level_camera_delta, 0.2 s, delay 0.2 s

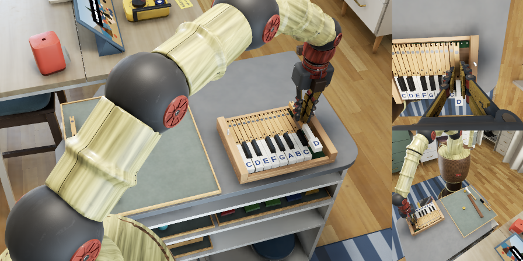R 301 948 904, -1 100 0, 96 1 27, 12. Base. Camera 1754, 0 75 66, 100 -1 0

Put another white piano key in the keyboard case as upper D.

R501510500500499500488
